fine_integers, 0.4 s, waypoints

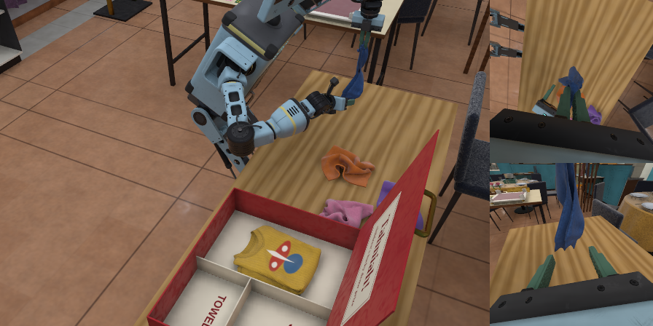R 485 -106 1007, 29 88 -39, 95 -22 21, 65. L 502 2 1201, 0 0 -100, 100 7 0, 6. Base. Camera 785 -1650 2056, -32 67 -67, 90 43 0
48478,-10641,100747,-16510,-15230,-12999,6463,50209,216,120056,-21352,-22988,29,619,0,0,0

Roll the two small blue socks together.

48503,-9392,101064,-16512,-15207,-13021,8763,50216,271,120085,-20657,-23634,-30,535,0,53,0
